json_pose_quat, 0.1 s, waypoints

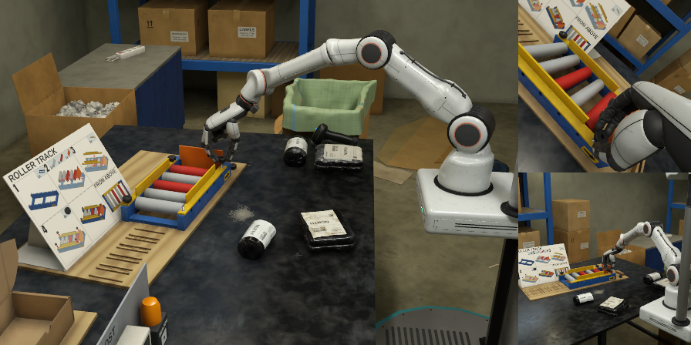R 831 -198 112, -1 1 -100, 100 9 -1, 21, tips 21 45 176, 34 86 178, 9 87 178, -14 61 79, -31 59 72. Base. Camera 449 1766 977, 12 -90 -42, -99 -13 0
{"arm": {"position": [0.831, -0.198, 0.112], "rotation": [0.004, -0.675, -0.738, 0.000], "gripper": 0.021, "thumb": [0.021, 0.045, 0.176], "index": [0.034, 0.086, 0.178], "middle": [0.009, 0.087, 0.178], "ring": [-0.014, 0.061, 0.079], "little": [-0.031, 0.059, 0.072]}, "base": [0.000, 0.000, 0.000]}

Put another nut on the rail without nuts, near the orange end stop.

{"arm": {"position": [0.832, -0.198, 0.107], "gripper": 0.007, "thumb": [0.022, 0.059, 0.172], "index": [0.032, 0.079, 0.176], "middle": [0.008, 0.080, 0.175], "ring": [-0.014, 0.062, 0.079], "little": [-0.030, 0.059, 0.073]}}
